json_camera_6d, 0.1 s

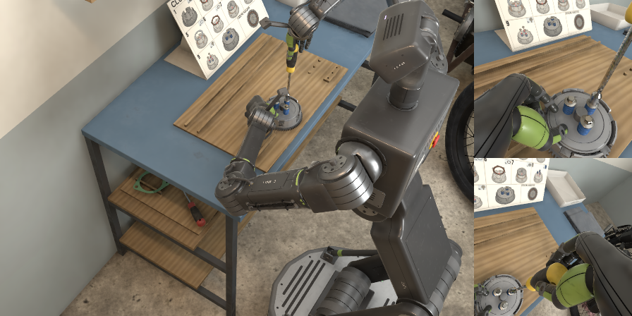R 164 -317 1752, -2 62 78, 7 -78 62, 22, tips 22 27 124, 20 65 126, 3 64 126, -12 58 122, -28 61 109. L 112 -150 1893, 50 17 85, 61 63 -49, 11, tips 19 -28 124, 17 -64 125, 7 -44 73, -10 -41 65, -21 -39 59. Base. Camera 1434, 1 -63 -78
{"right": {"position": [0.164, -0.317, 1.752], "rotation": [-0.997, -0.069, 0.032, 0.074, -0.780, 0.621], "gripper": 0.022, "thumb": [0.022, 0.027, 0.124], "index": [0.020, 0.065, 0.126], "middle": [0.003, 0.064, 0.126], "ring": [-0.012, 0.058, 0.122], "little": [-0.028, 0.061, 0.109]}, "left": {"position": [0.112, -0.150, 1.893], "rotation": [0.615, -0.759, -0.213, 0.606, 0.628, -0.488], "gripper": 0.011, "thumb": [0.019, -0.028, 0.124], "index": [0.017, -0.064, 0.125], "middle": [0.007, -0.044, 0.073], "ring": [-0.010, -0.041, 0.065], "little": [-0.021, -0.039, 0.059]}, "base": [0.000, 0.000, 0.000]}

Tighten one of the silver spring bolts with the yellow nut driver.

{"right": {"position": [0.164, -0.317, 1.752], "rotation": [-0.997, -0.073, 0.035, 0.079, -0.779, 0.622], "gripper": 0.028, "thumb": [0.023, 0.024, 0.124], "index": [0.020, 0.069, 0.125], "middle": [0.003, 0.068, 0.126], "ring": [-0.012, 0.063, 0.122], "little": [-0.028, 0.066, 0.109]}, "left": {"position": [0.112, -0.142, 1.899], "rotation": [0.615, -0.764, -0.195, 0.609, 0.618, -0.498], "gripper": 0.013, "thumb": [0.016, -0.027, 0.124], "index": [0.016, -0.066, 0.125], "middle": [0.007, -0.044, 0.072], "ring": [-0.010, -0.041, 0.064], "little": [-0.021, -0.039, 0.058]}, "base": [0.000, 0.000, 0.000]}
